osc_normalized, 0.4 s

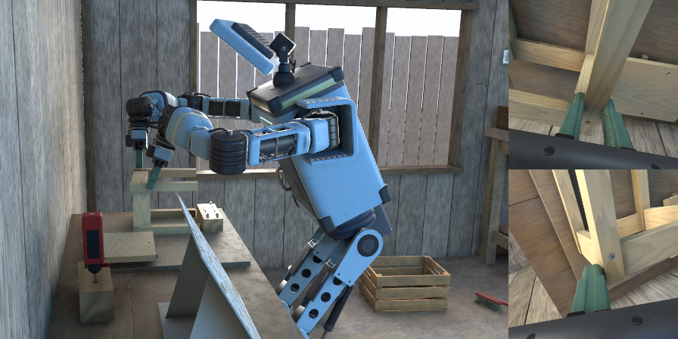R 562 -103 971, 3 34 -94, 7 94 34, 0. L 533 117 974, 34 -4 -94, 8 100 -2, 23. Base. Camera 614 1930 1405, -21 -96 -21, -98 21 2

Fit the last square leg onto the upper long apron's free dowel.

[0.003, 0.057, 0.001, 0.034, -0.004, -0.008, 0.99, -0.011, -0.121, -0.001, -0.051, 0.002, -0.066, 0.79, 0.000, 0.000, 0.000]
